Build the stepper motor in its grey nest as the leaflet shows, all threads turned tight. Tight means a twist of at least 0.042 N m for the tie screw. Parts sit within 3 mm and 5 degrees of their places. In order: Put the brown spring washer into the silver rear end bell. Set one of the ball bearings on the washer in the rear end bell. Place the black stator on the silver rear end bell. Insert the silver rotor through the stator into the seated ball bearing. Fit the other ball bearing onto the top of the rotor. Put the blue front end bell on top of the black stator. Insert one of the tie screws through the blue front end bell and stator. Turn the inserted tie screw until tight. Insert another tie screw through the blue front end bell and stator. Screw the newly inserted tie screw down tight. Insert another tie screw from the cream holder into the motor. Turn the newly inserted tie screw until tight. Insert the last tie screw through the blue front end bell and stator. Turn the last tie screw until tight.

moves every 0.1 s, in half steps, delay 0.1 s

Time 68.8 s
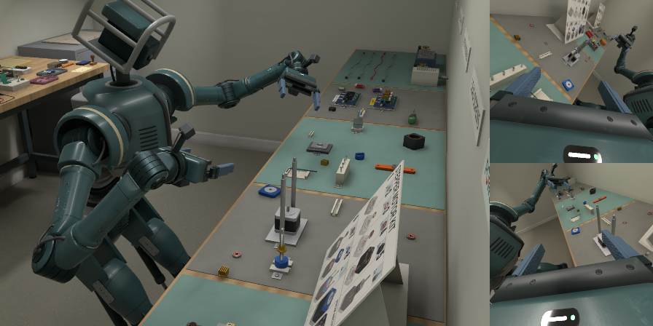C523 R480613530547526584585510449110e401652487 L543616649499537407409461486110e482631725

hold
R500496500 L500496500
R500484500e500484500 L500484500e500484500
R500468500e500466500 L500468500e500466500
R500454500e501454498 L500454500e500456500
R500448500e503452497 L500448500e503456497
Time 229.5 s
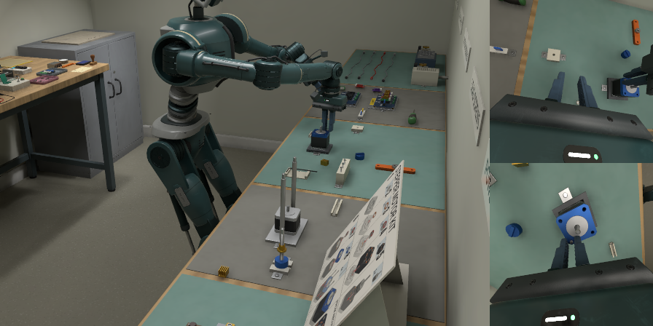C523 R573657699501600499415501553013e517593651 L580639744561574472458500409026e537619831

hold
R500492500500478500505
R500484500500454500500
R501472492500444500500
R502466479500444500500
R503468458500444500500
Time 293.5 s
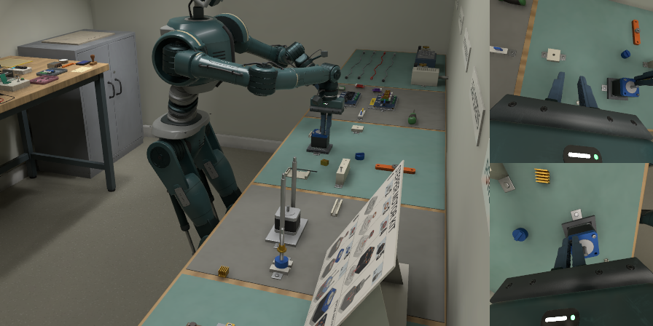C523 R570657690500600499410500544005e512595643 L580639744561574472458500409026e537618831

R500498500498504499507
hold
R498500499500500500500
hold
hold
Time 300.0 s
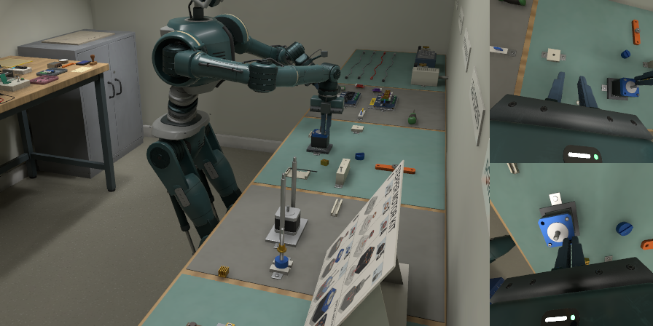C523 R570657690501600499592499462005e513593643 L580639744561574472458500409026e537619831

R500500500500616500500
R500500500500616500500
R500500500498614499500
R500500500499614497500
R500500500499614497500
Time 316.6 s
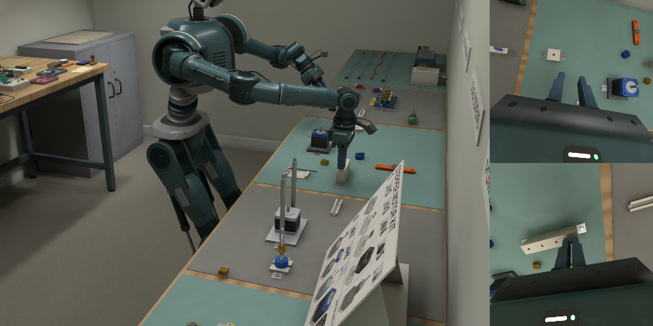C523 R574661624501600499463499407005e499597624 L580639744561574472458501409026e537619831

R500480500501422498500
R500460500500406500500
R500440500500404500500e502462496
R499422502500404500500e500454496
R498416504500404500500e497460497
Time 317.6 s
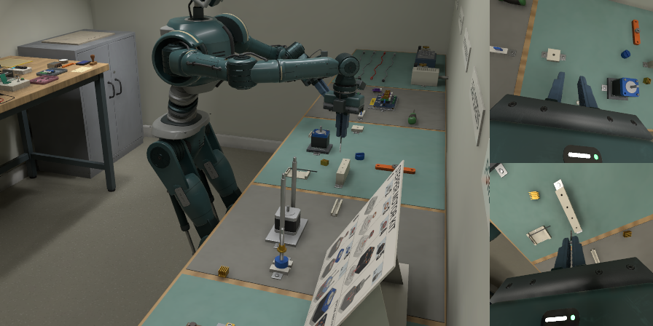C523 R573636631501600500590499456005e498584623 L580639744561574472458500409026e537618831

R491498590500404500500
R489500591500404500500
R487502590500404500500
R489502591500406500500
R491500592499404502500
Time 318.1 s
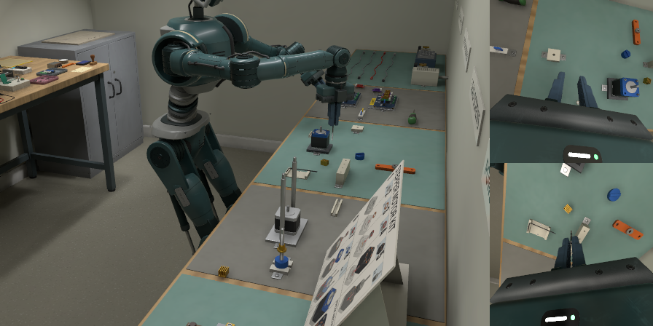C523 R569635655501600499591499542005e500585625 L580639744561574472458501409026e537618831

R490500589499404502500
R490500589502404501500
R490500589502404501500
R489500591500404500500
R489500591500406500500
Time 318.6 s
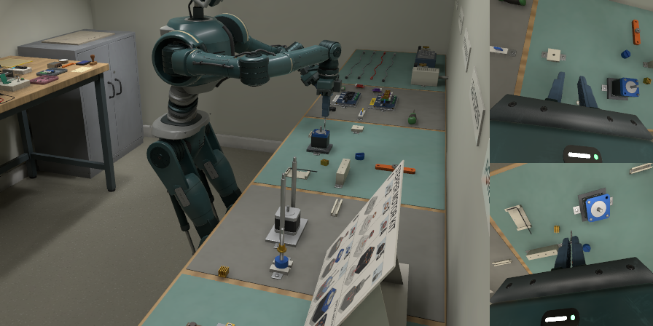C523 R567636679500600500525500597005e507585633 L580639744561574472458501409026e537618831

R490502589500406500500
R491510577502404501500
R493520560502410501500
R497530538500444500500
R498532519
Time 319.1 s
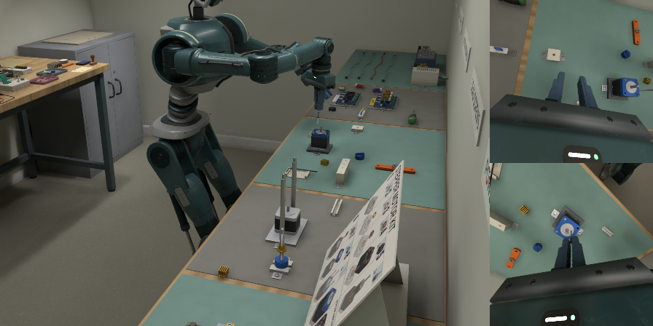C523 R564638700500600500443500582005e514586644 L580639744561574472458501409026e537618831

R499526506500496500500
R499514502
R500506500
hold
hold
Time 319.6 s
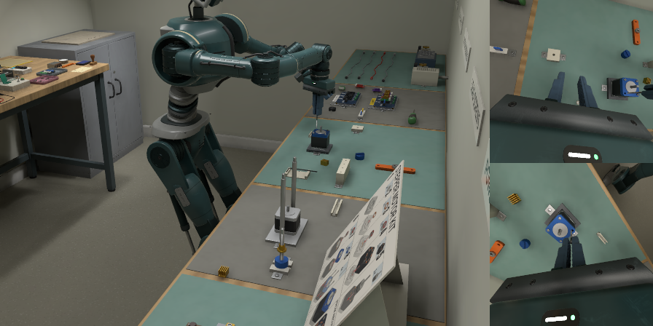C523 R564643703500600499436501576005e515589646 L580639744561574472458500409026e537618831

hold
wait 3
Re501486498
Re498468499
Re499460502
hold
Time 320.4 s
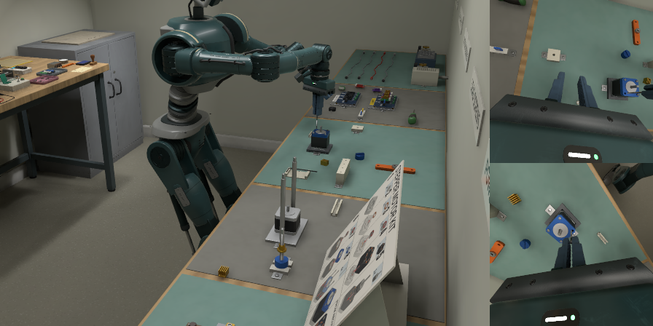C523 R564643702500600499436501577005e515586646 L580639744561574472458501409026e537618831

hold
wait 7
R501502503
R500502504
R498502504
R499502502
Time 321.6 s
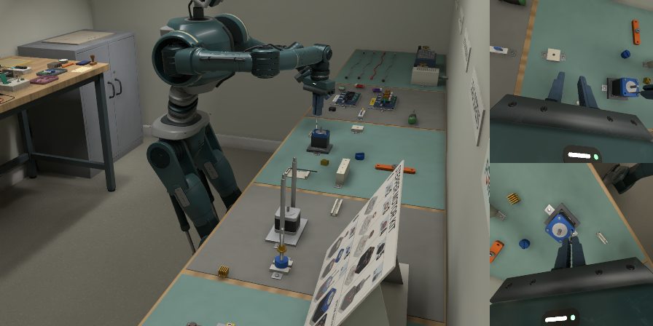C523 R564643703500600499436501577005e515583647 L580639744561574472458500409026e537619831

R500504500
R500508500
R500512500
R500516500
R500520500
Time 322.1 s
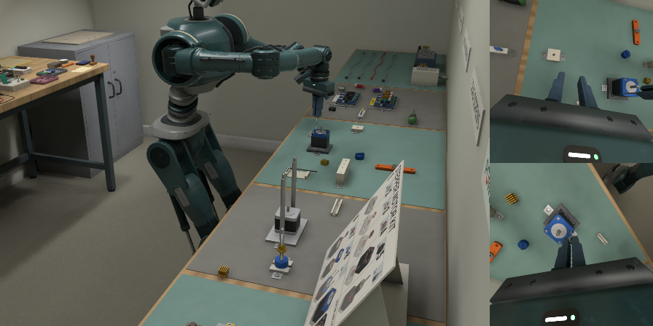C523 R563645703500600499436501577005e515584647 L580639744561574472458500409026e537619831

R500522500
R500524500
R500526500
R500526500
R500524500
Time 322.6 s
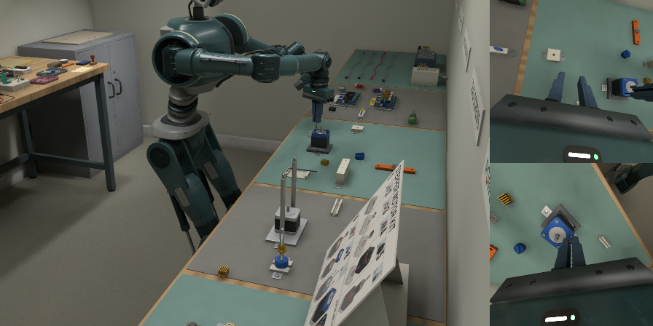C523 R563651703500600499436501577005e515587647 L580639744561574472458501409026e537619831

R500522500
R500518500
R503514499
R503508499
R500506500
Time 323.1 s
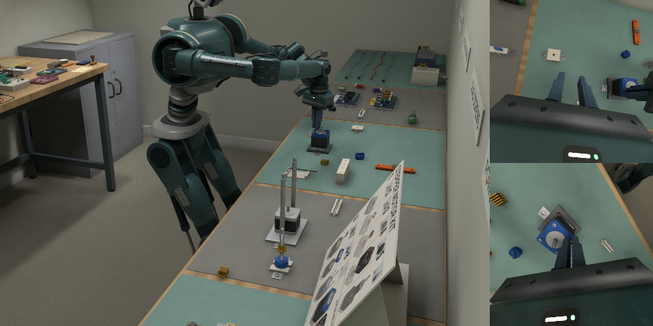C523 R563656703500600499436501577005e515590647 L580639744561574472458501409026e537619831

hold
hold
R501500498501500498500
R501500498501508498500
R501500498501546498500
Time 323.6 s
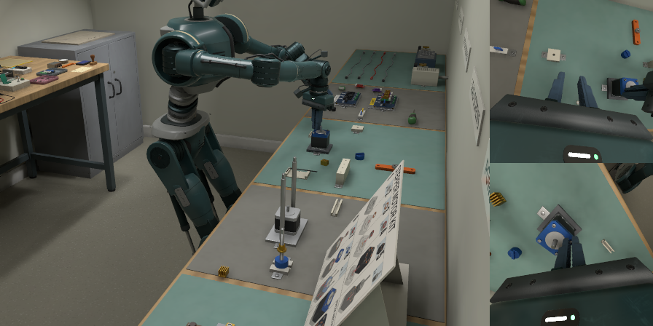C523 R563657703501600500436501577005e515590647 L580639744561574472458500409026e537619831

R500500500500588500500
R500500500500610500500
R500500500500614500500e500492500
R501500498500614500500
R501500498500614500500
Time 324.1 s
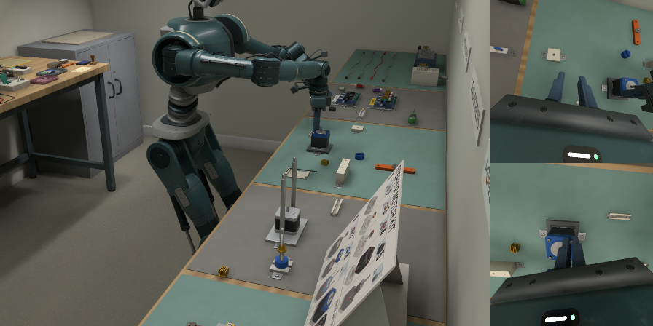C523 R563657703501600500514500599005e515590647 L580639744561574472458501409026e537619831

R501500498500614500500
R500500500500616500500
R500500500500616500500
R500500500500614500500
R501500498500614500500
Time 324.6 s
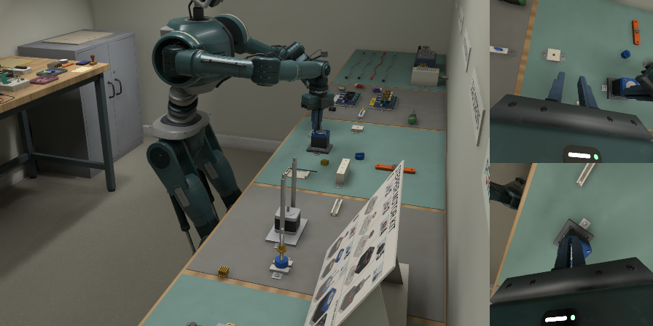C523 R563657703501600499593499538005e515589647 L580639744561574472458501409026e537619831

R501500498500614500500
R501500498501614498500
R500500500501614498500
R500500500500614500500
R500500500500616500500
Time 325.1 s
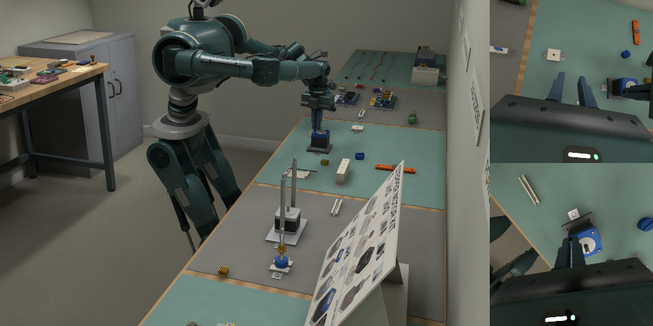C523 R563657703501600500580499440005e515589647 L580639744561574472458500409026e537619831

R500500500500616500500
R500500500500614500500
R500500500500614500500
R500498500500614500500e500490500
R500498500500614500500
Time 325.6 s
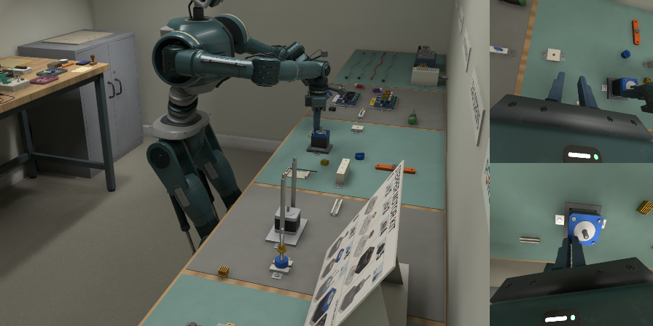C523 R563657703501600499488500401005e515590647 L580639744561574472458500409026e537619831

R500498500500614500500
R500498500500614500500
R500498500501614498500
R500498500501614498500
R500498500500614500500
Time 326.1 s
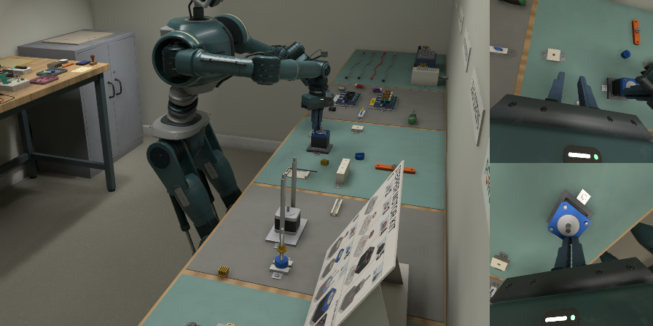C523 R563657703501600499408501460005e515588647 L580639744561574472458500409026e537619831

R500498500500614500500
R500498500500606500500
R500498500500568500500
R500498500500528500510
R500498500500506500508
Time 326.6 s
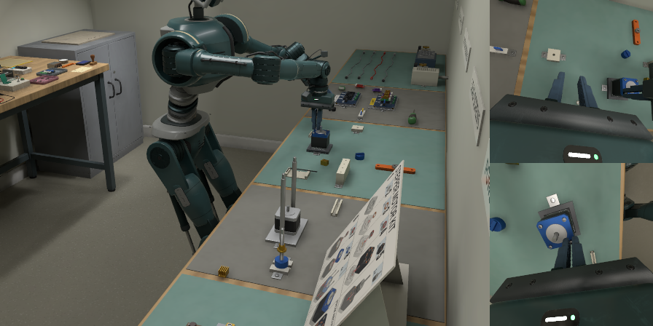C523 R563657703501600499408501539005e515588648 L580639744561574472458501409026e537619831

hold
hold
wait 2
R500500500
R500498500502492501500
R500498500502454501500
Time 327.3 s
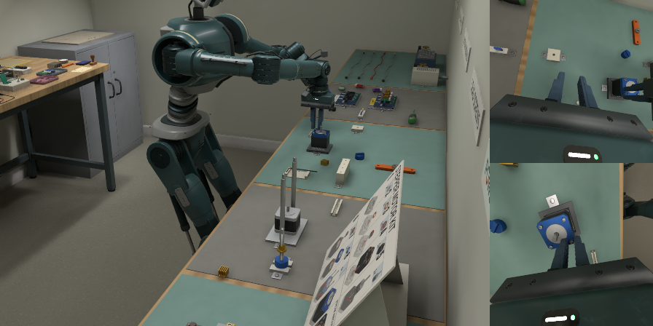C523 R563657703501600499408501540013e515588648 L580639744561574472458501409026e537619831

R500498500500412500500
R500500500500390500500
R500500500500386500500
R500500500500384500500
R500500500500386500500
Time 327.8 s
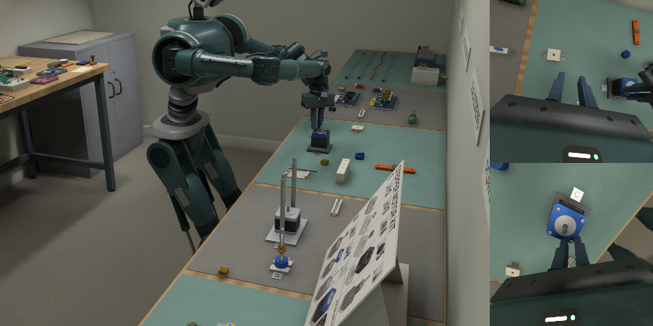C523 R564656703501600500409500459013e515589647 L580639744561574472458500409026e537619831

R500500500500386500500
R500500500500386500500
R500500500500384500500
R500500500500384500500
R500500500501386498500
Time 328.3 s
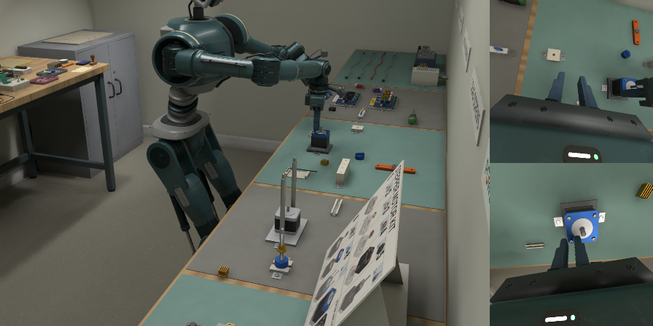C523 R563657703500600500490500400013e515589647 L580639744561574472458501409026e537619831

R500500500501386498500
R500500500500384500500e500492500
R500500500500384500500
R502498501500386500500
R500500500500386500500
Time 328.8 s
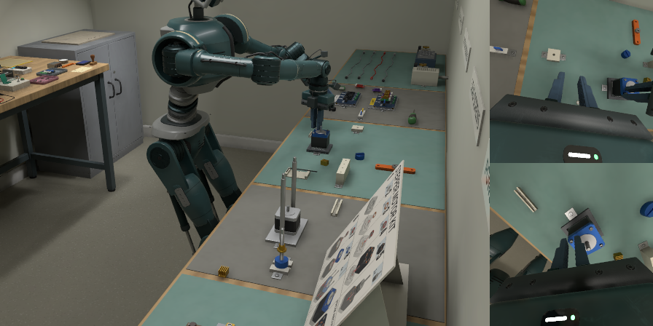C523 R563656703501600500581499441013e515589647 L580639744561574472458500409026e537619831

R500500500500386500500
R498500499500386500500
R500500500500386500500
R500500500500386500500
R500500500500384500500
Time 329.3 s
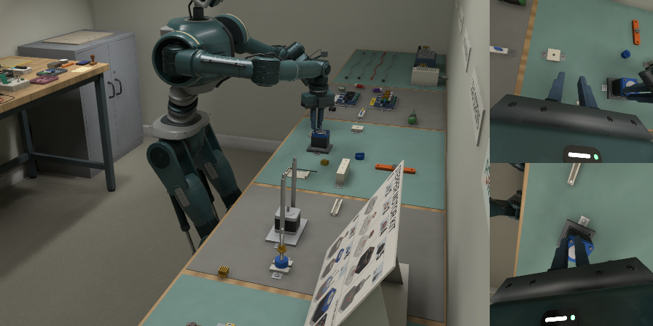C523 R563656703501600500592500540013e515589647 L580639744561574472458501409026e537619831

R500500500500384500500
R500500500500386500500
R500500500500386500500
R500500500500386500500
R500500500500386500500
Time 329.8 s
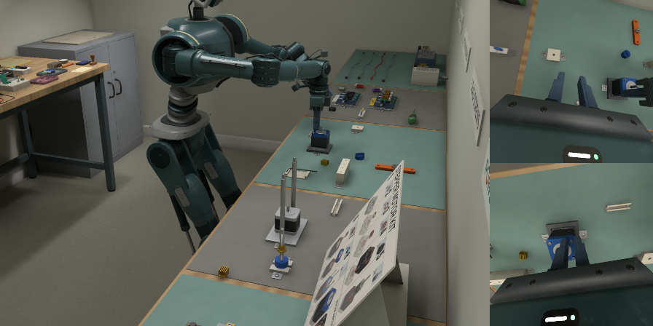C523 R563656703501600500512500599013e515590647 L580639744561574472458500409026e537619831

R500500500500386500500
R500500500500392500500
R500504500500432500500
R500506500500474500500
R500508500
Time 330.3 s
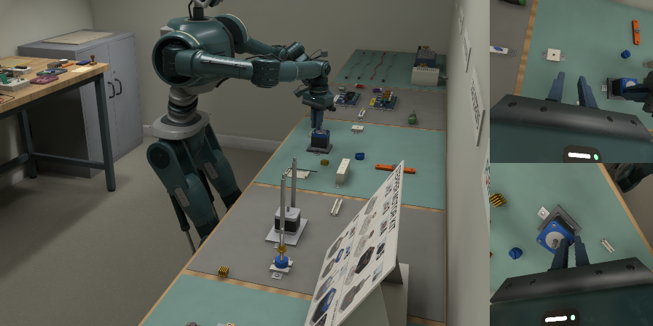C523 R563657703501600500435501576013e515590647 L580639744561574472458500409026e537619831

R500506500500500500500
hold
hold
R500502500
R500498500500500500487
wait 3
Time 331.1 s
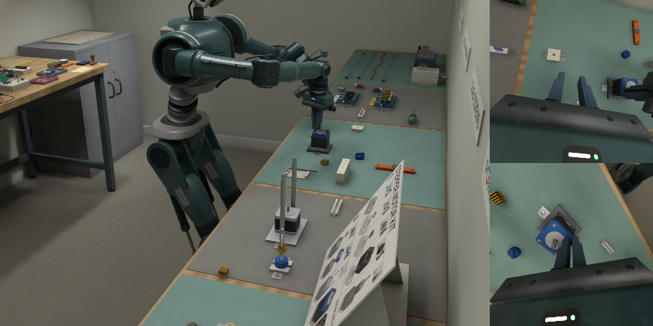C523 R563657703501600500435501576006e515591647 L580639744561574472458500409026e537619831

R500500500500508500500
R500500500500546500500e500492500
R500500500500588500500
R500500500500610500500
R500500500500614500500
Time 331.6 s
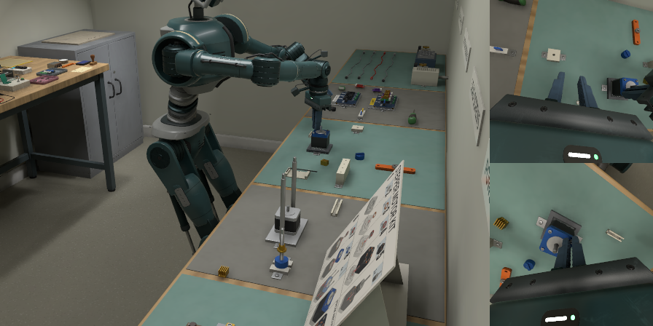C523 R563657703501600500472501596005e515590647 L580639744561574472458501409026e537619831

R500500500500614500500
R500500500500614500500
R500500500500614500500
R500500500500614500500
R500500500500614500500
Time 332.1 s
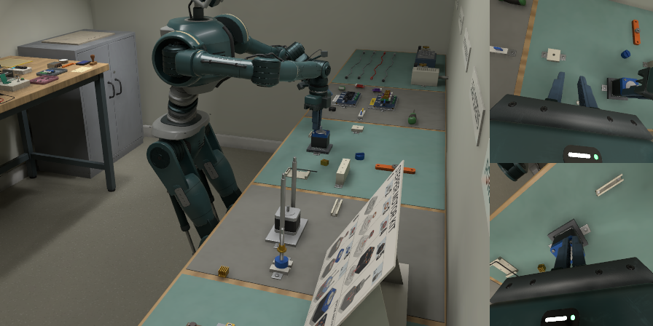C523 R563657703501600500568500573005e515590647 L580639744561574472458500409026e537619831

R500498500500614500500
R500498500500614500500
R500498500500616500500
R500498500500616500500
R500498500500614500500
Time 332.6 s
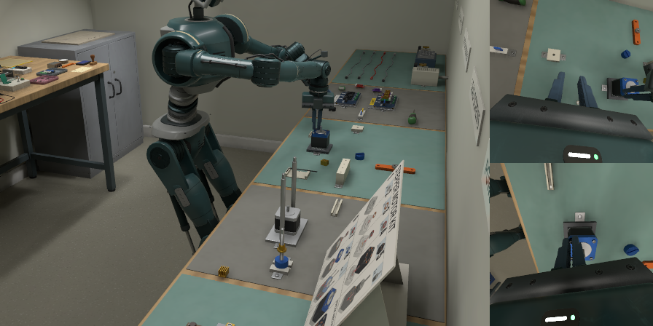C523 R563657703500600500598500478005e515590647 L580639744561574472458500409026e537619831

R500498500500614500500
R500498500500614500500
R500498500500614500500e500492500
R500498500500614500500
R500498500500614500500
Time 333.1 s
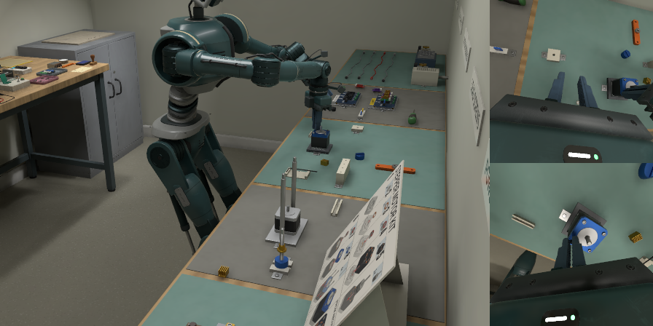C523 R563657703500600500531500405005e515590647 L580639744561574472458500409026e537619831

R500498500500614500500
R500498500500616500500
R500498500500616500500
R500498500500614500500
R500498500500614500500
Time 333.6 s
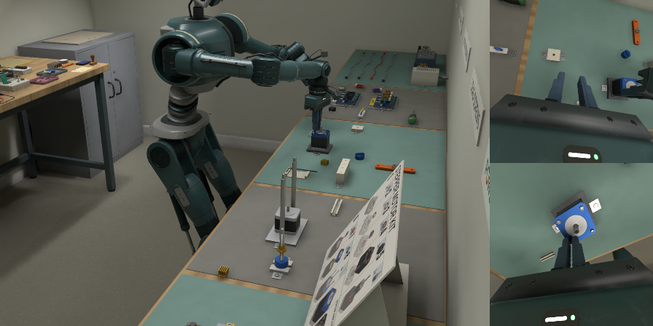C523 R563657703501600500433501426005e515589647 L580639744561574472458500409026e537618831

R500498500500614500500
R500498500499614502500
R500498500499614502500
R500498500500608500500e503492503
R500498500500568500500
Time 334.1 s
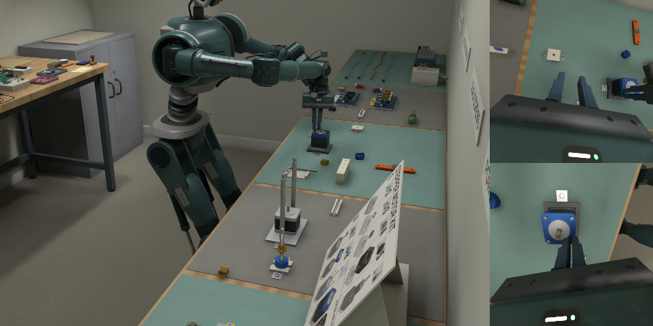C523 R563657703500600500402500519005e515590647 L580639744561574472458501409026e537618831

R500498500500526500510
R500498500500504500507
hold
hold
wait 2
R500500500
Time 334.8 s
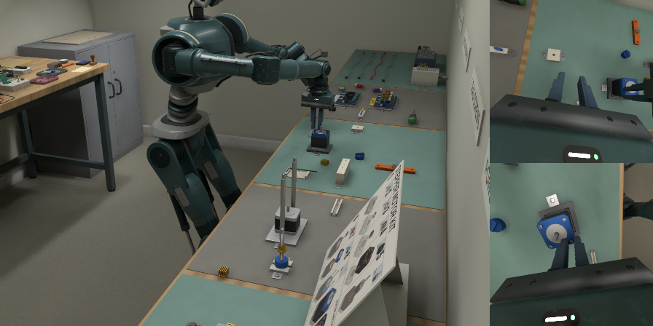C523 R563657703500600500408501539012e515588647 L580639744561574472458501409026e537618831

R499498502500492500500
R499498502500454500500
R500498500500412500500
R500500500500392500500
R500500500500388500500
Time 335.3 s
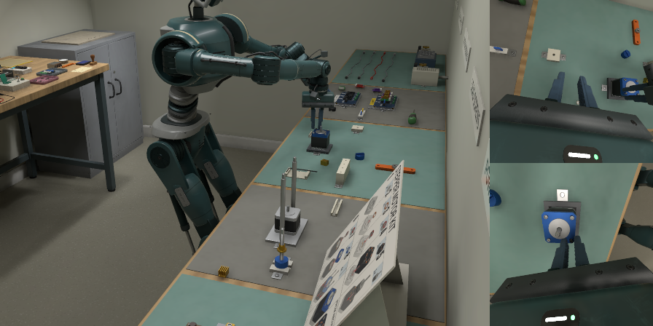C523 R563657703500600500400500497012e515589647 L580639744561574472458500409026e537618831

R500500500500386500500
R500500500500384500500
R500500500500386500500
R500500500500386500500
R500500500500386500500
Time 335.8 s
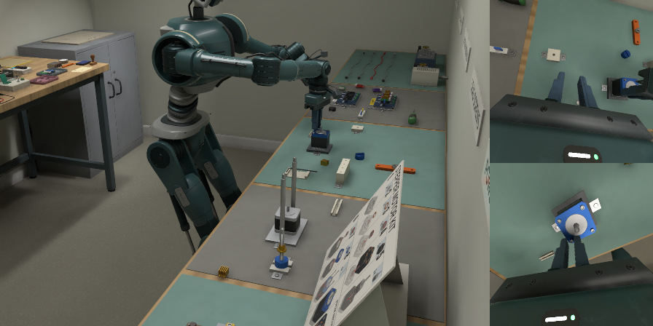C523 R563657703500600500451500413012e515589647 L580639744561574472458500409026e537618831

R500500500500386500500
R500500500501386498500
R500500500501386498500
R501500498500386500500
R500500500499386502500
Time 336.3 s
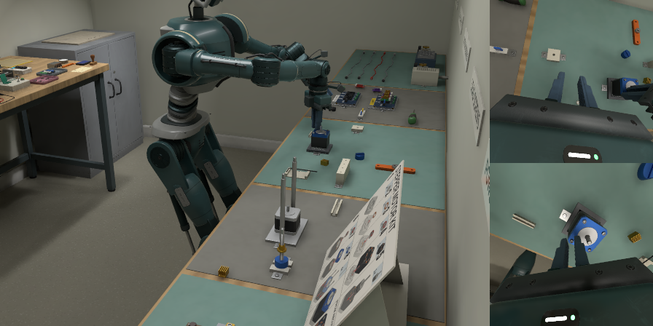C523 R563657703501600500550499413012e515590647 L580639744561574472458501409026e537618831

R499500502500386500500
R500500500500386500500
R501500498500386500500
R500500500500386500500
R499500502500386500500
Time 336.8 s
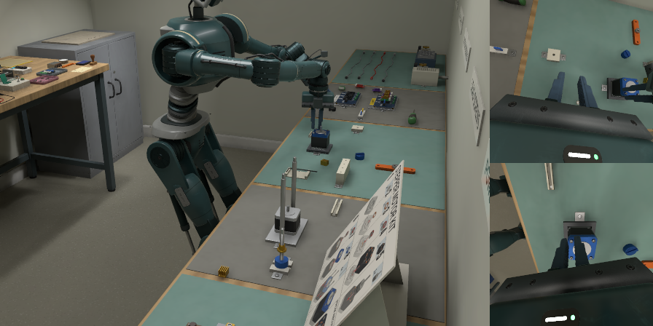C523 R563657703501600499600499499012e515590647 L580639744561574472458501409026e537618831

R500500500500386500500
R500500500500386500500
R500500500500386500500
R500500500499386502500
R500500500499386502500
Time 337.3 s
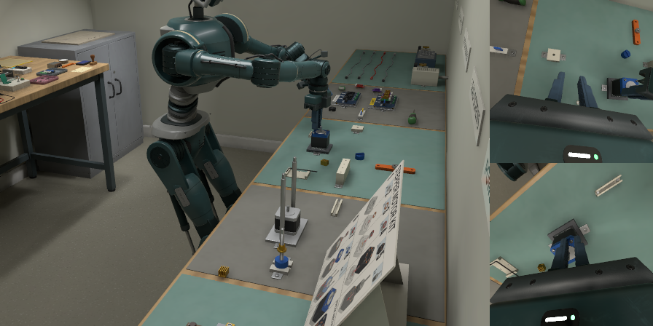C523 R563657703501600500552500586012e515590647 L580639744561574472458501409026e537618831

R500500500500386500500e500494500
R500500500500386500500
R500500500500386500500
R500502500500392500500
R500502500500432500500
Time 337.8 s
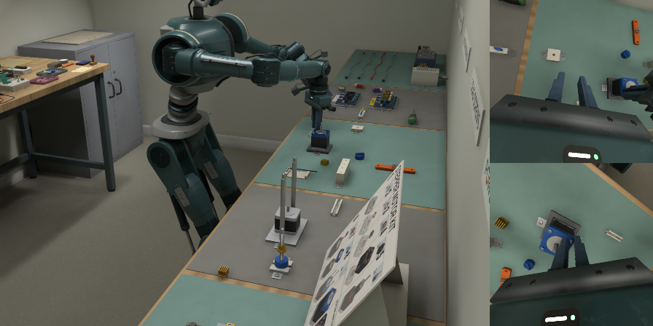C523 R563657703500600500453501588012e515590647 L580639744561574472458500409026e537618831

R500502500500474500500
R500502500
hold
hold
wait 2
R500498500500500500487
